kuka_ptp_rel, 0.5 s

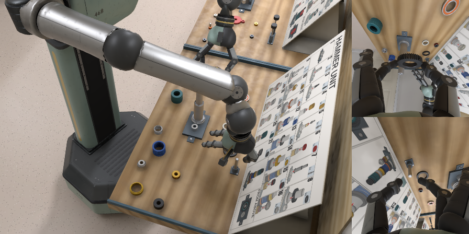R joints 100 -2 -134 46 -52 46 -40, 683 -27 896, -5 20 -98, -98 -18 2, 33, tips 0 -27 145, 23 102 129, 0 24 146, -23 101 131. L joints 106 66 -110 134 -49 -1 2, 451 147 971, 24 -49 -84, 90 43 1, 50, tips 0 33 145, 23 -84 143, 0 -34 147, -23 -84 143. Torso joints 719. Camera 1014 -662 1945, -42 46 -78, 74 67 0

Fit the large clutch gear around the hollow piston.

R: PTP_REL {A1 0.14, A2 -0.27, A3 -0.08, A4 -0.13, A5 -0.11, A6 0.15, A7 0.13}
R: GRIP(33.8)
L: PTP_REL {A1 2.56, A2 -18.96, A3 3.77, A4 1.57, A5 -3.88, A6 -11.89, A7 32.72}
L: GRIP(35.1)
L: SET_index({index_x 0.0, index_y -1.5, index_z -1.3})
L: SET_ring({ring_x 0.0, ring_y -1.5, ring_z -1.3})
SET_torso({t1 -1.2})
